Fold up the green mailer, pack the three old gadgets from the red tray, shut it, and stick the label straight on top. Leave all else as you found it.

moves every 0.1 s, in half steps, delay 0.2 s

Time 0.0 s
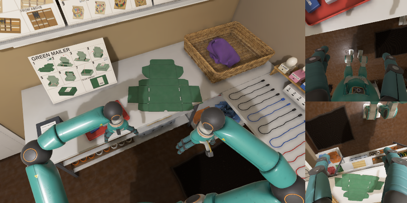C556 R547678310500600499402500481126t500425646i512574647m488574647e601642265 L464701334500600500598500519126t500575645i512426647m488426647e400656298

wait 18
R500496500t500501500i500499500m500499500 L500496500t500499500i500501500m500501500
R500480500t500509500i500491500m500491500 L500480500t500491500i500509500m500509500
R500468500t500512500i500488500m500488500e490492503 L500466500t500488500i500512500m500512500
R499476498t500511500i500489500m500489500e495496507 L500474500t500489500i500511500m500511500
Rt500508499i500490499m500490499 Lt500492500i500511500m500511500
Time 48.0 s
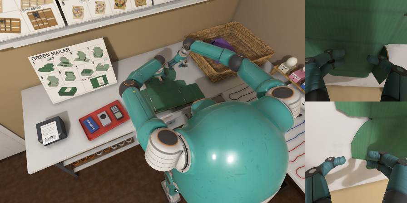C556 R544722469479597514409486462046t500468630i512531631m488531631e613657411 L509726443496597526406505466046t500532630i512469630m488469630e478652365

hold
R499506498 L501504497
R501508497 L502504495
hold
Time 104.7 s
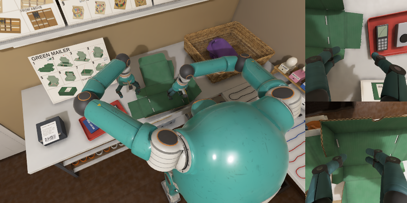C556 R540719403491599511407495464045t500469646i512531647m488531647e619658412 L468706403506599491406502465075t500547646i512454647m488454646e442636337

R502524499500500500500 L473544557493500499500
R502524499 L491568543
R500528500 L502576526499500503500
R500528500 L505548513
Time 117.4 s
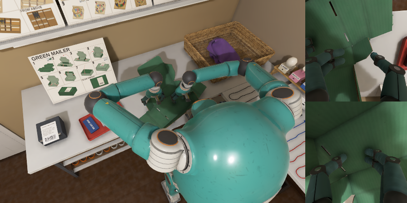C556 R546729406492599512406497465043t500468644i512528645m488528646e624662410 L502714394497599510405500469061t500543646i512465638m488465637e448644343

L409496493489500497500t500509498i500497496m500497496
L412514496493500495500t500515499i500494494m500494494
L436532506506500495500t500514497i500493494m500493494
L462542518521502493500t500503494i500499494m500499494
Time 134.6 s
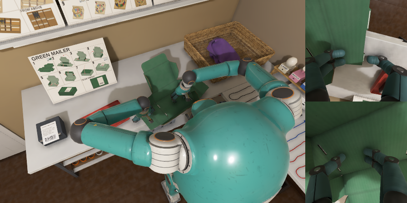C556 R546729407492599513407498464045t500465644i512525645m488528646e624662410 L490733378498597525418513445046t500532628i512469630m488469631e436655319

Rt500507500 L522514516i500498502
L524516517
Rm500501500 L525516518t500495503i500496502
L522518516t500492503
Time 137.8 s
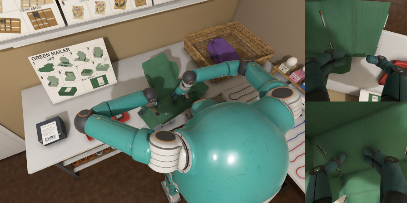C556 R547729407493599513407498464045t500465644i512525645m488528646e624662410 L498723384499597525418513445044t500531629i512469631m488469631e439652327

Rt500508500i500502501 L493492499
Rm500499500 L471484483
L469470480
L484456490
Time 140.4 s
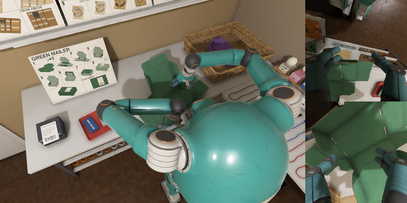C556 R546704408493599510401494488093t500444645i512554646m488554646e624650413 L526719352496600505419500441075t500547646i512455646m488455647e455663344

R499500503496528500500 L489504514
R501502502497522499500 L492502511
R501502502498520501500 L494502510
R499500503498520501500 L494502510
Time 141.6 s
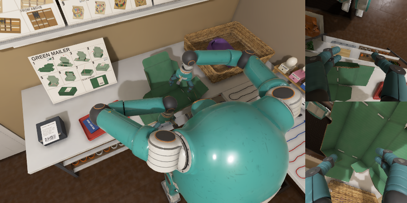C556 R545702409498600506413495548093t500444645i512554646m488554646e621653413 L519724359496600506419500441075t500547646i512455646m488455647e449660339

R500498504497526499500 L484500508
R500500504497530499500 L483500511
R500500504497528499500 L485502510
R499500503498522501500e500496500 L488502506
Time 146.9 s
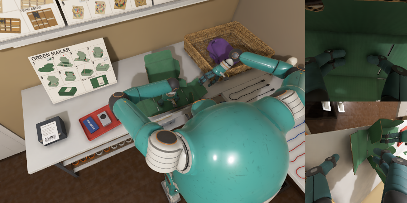C556 R587714423446582479424442471083t500450646i512549647m488549647e677657389 L528733403498598518406505465045t500532629i512470629m488469630e466661355

R483526498497500508500 Li500496506
R477504494494500519500
R474496493492500524500e501518493
R472494494492500524500 L499530498t500499504
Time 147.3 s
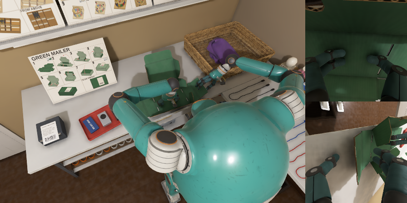C556 R584722422443579478426439472083t500450646i512549647m488549647e675662388 L528733403498598518406505465045t500532629i512470630m488469630e466661355

R472496494491500522500 Li500495505
R472496494491502522500
R469496492492502520500
R465494489495500516500 Lt500500504
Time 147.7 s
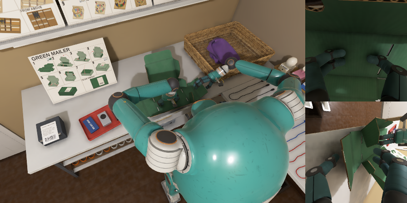C556 R578720420430566473438425477083t500450646i512549647m488549647e674667387 L528733403499598518406505465045t500532630i512470630m488469630e466661355

R464484492496500513500 Li500494505
R467476492496500513500
R469470493495500516500
R469468492493500517500
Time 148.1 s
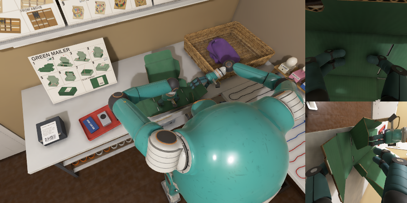C556 R570717417423556470447417480083t500449646i512549647m488549647e672673385 L528733403499598518406505465045t500532630i512469630m488469630e466661355

R460468489492500520500
R458472488492500520500
R474484493 Lt500501504i500493506
R490496498498500505500t500502500
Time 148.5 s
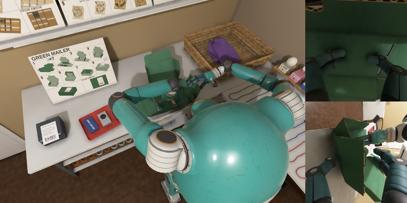C556 R563710414416544468459410485084t500448646i512549647m488549647e670677385 L528733403499598518406505465045t500532630i512469630m488469630e466661355

R496500502t500503499
hold
R505500506501500497500t500499500i500505500m500504500 Lt500504506i500488509m500496504
R541496517506500486500t500497500m500505500e524460508 Lt500511513i500475518m500487515
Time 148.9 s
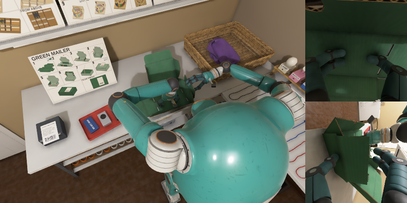C556 R561708413415540467462409486085t500448645i512549647m488549647e668679384 L528733403499598518406505465045t500532630i512470630m488469630e466661355

R574492529509500473500 Lt500519518i500478519m500490514
R569488529510500468500t500498500i500502500 Li500478516
R546486523511500465500 L493546499t500517510i500475511m500496504
R478508500495500512500 L498506505500500500500t500509500i500479501m500506492
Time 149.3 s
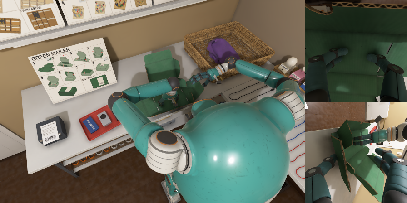C556 R571707417421553470450416481091t500445645i512554647m488554647e673671385 L528730403500598519406506466049t500533639i512475641m488458644e466660355

Lt500511496i500478499
L497514506502500499500t500507491i500482494
R501490502 Lt500505492i500486494
Rt500501501 Lt500499496i500492494
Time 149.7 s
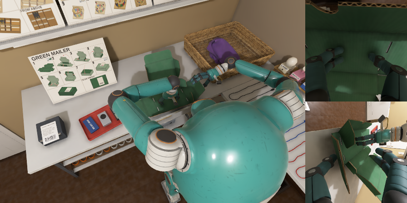C556 R570708417420552469452414482093t500444645i512554647m488554647e673671385 L528729403499598517406505466060t500540640i512460643m488464638e466660356

Lt500497500i500504496
Li500511498
Lt500498501i500511499
R507502501502500495500 L501500497t500503507i500503508m500496509
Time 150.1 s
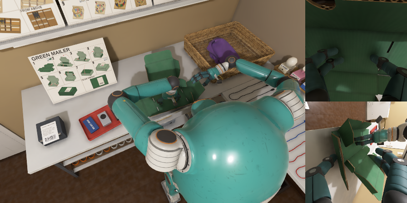C556 R570707417420552470452414482093t500444646i512554647m488554647e674670385 L528730403499598519406506466064t500539635i512453637m488464637e466660355

R523492506507500478500 L502494499t500508510m500495509
R532482510510500468500 L500486500
R527478509511500465500 L499480498i500496504m500495503
R517478502511500465500 L499464498
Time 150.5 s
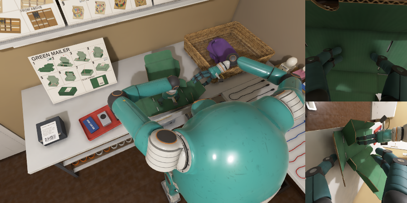C556 R573705418426561472443420478093t500445646i512554647m488554647e675667386 L528728403499598519406506466069t500544643i512458644m488459644e466659355

R502472499512500467500 L498432501
R488466495512500467500 L483418498497500499500
R475462491511500465500 L452434491493500499500
R467466488509502466500 L424458488487500497500
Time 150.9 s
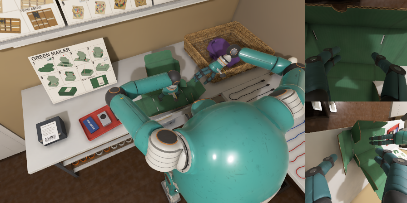C556 R577700419444580479425440472092t500445646i512554647m488554647e675654392 L528717403500598519406506466075t500547646i512454647m488455646e464654356

R465476489505508470500 L407474485487500497500
R468486490501518477500 L400486484487500497500
R475494491499528485500 L402488485486500498500
R478498493495534491500 L402490485485500497500e457474452
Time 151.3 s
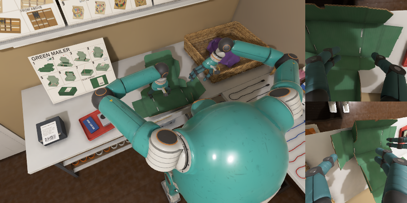C556 R571694417464592487412462472092t500445646i512554647m488554647e665648401 L510707400501599511406505466075t500547646i512454647m488455646e453647349

R478502493494536492500 L402488485486500498500
R478504493495536491500 L402492494486500498500
R478506493495534491500 L406500515485500497500
R478506493495534491500 L415510540486500498500
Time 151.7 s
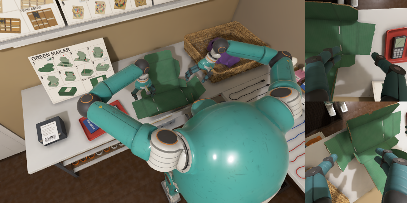C556 R566693415469595494405469496092t500445646i512554647m488554647e658647405 L489704396503600501406503465075t500547646i512454647m488455646e443641338

R477506494494534492500 L432520564486500498500
R479506495494534492500 L448526579487500497500
R481506494496532493500e470496511 L460530575488500499500
R481506494496528493500 L466532565489500501500
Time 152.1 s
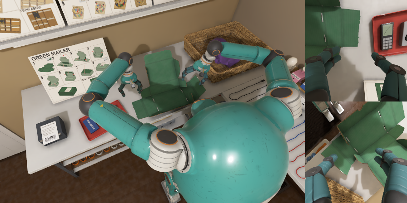C556 R561694414475597498406476523092t500445646i512554647m488554647e651648408 L471707406506599490406502465075t500547646i512454647m488455646e444642339

R481504494496530493500 L482548557
R479506495495532491500 L503574546
R477506494495534491500 L510564528
R476506492495536491500
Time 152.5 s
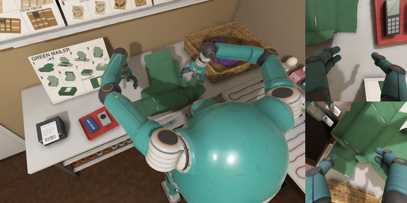C556 R557695413481598501414483547092t500445646i512554647m488554647e642648411 L466718420508598484406501465075t500547646i512454647m488455646e463649356

R476506492495536491500 L501506502
R476506492495536491500
R478508493495536491500
R478506493495536491500
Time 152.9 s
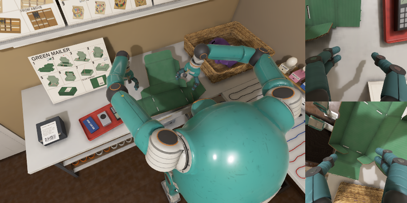C556 R552697411489599502429490570092t500445646i512554647m488554647e633649413 L466722422507599484406501465075t500547646i512454647m488455646e466650358

R479506495495534491500
R482508496495532491500
R484512495495532491500
R484516495495534491500
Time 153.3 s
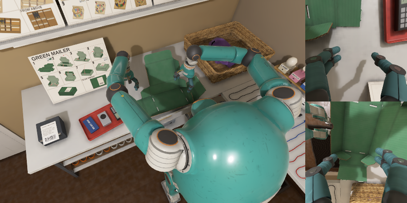C556 R548698410495600502447496585092t500445646i512554647m488554647e626650413 L466722422506599485406500465075t500547646i512454647m488455646e466650358

R485544497497524495500
R487580497
R494602497500502500500
R499604498
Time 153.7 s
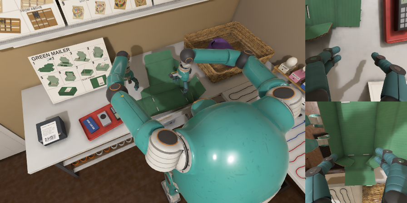C556 R545705409500600500465500594092t500445646i512554647m488554647e619653413 L466722422506599485406500465075t500547646i512454647m488455646e466650358

R502584499
R500552500
R500534500e500508496
R502530499
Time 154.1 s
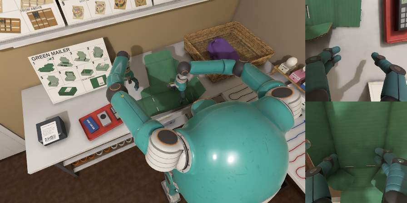C556 R544725409500600500465501594092t500445646i512554647m488554647e619664409 L466722422506599485406500465075t500547646i512454647m488455646e465650358

R500528500
R500530500
R501532497
R503532496i500502500m500502500
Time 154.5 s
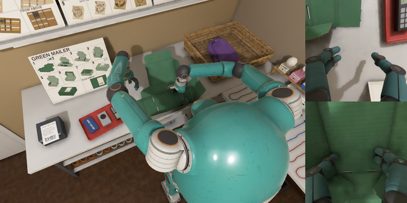C556 R544729409499600501465499594092t500444646i512553647m488553646e619665408 L467722422506599485406501465075t500547646i512454647m488455646e466650358

Rt500501500
Ri500503500m500503501
hold
Rm500503501 L498496505
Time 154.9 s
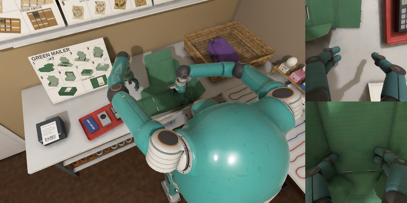C556 R544729410499600501465499594092t500444645i512553646m488553646e619666408 L467723421506599484406500465075t500547646i512454647m488455646e466651358

Ri500503501m500503501 L500496504503500496500
L506490503511502486500
Rt500501501i500504501m500504501 L510486502518504475500
L512484501521506471500
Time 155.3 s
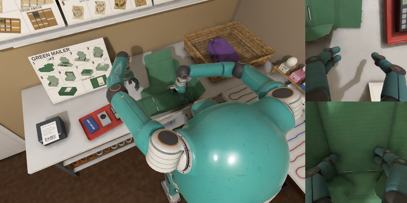C556 R544729409499600501465499594092t500444645i512553646m488553646e619666408 L467722422509599486406503465075t500547646i512454647m488455646e465651357

Rm500504501 L513484503521506471500e454502459
L513484503521506471500
Rm500504501 L513486503521504471500
Rt500500501i500504500 L514488502519504472500
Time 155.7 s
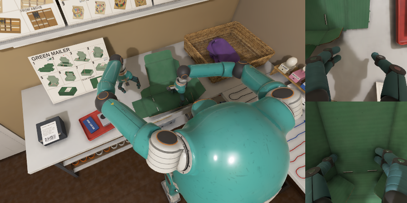C556 R544729409499600501465498594092t500445645i512554647m488554646e619666408 L471718422528596501408528472075t500547646i512454647m488455646e455652349

Ri500505500m500505501 L514488502521506471500
L514490502521506471500
Rt500500501 L513492500521504471500
L513494500521504471500
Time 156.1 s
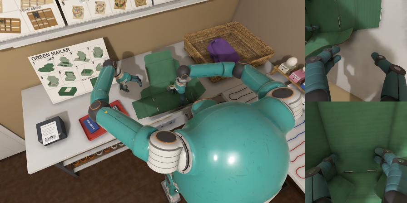C556 R544729409499600501465498594092t500445645i512554647m488554647e619666408 L474715422548587515415550482075t500547646i512454647m488455646e449656340

Ri500499500m500506501 L512496501521506471500
Ri500497500 L513498503521508471500
L513500503519506472500
Rt500501501i500498500m500507500 L510502502519506472500
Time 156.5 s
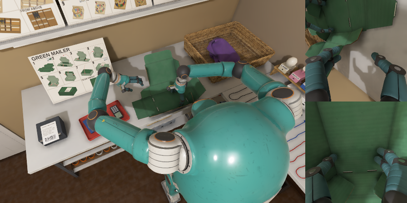C556 R544729409500600501465499594094t500444645i512557647m488553647e619666408 L478713421565571525427569495075t500547646i512454647m488455646e447662334

L510502502521506471500
Rm500508500 L512504501521508471500
Ri500499500 L514504502521508471500
L513504503519506472500
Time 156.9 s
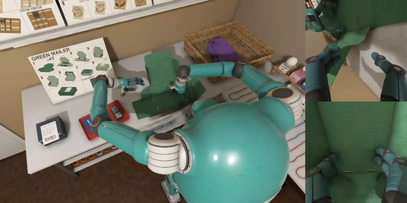C556 R544729409500600501465499594093t500444646i512555647m488553647e619666408 L481713421580551531443582510075t500547646i512454647m488455646e449670331

L518506504517506476500
Rm500508500 L532504510511504486500e519514510
Ri500498500m500509500 L547502516504500491500e514512506
L550502519503500492500e516514505
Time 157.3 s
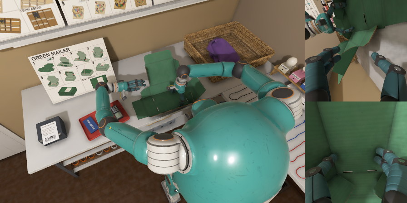C556 R544729409500600501465499594093t500444646i512555647m488553647e619666408 L485713421589531533460588525075t500547646i512454647m488455646e455677333

L548504518
L538502516498500496500
Rm500509500 L528500515
Rm500510500 L524500512497498499500
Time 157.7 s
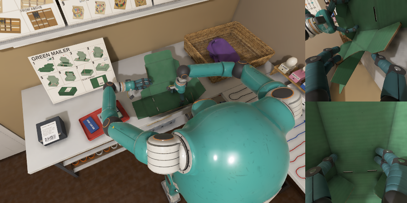C556 R544729409500600501465499594092t500444646i512554646m488554647e619666408 L496713425591526533464590527075t500547646i512454647m488455646e459680335

L524500512
L524500512497498499500
L522500511
L511502508497500499500
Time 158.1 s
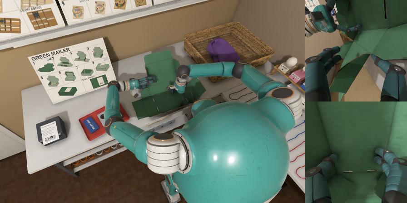C556 R544729409500600501465499594092t500445646i512554646m488554647e619666408 L501713427590526534465590525075t500547646i512454647m488455646e460681336

Rm500511500
L499502503
hold
Ri500501500
Ri500501500
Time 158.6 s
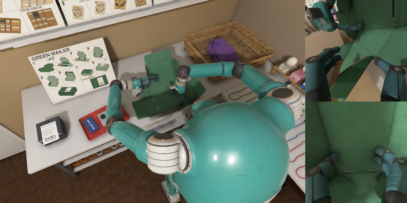C556 R544729409500600501465499594092t500445646i512554647m488554647e619666408 L504713428591526534465591524075t500547646i512454647m488455646e462681337

Rm500511499
Rt500499500 L497504506
Rm500512499 L497506506
L498504505
hold
Rt500499500
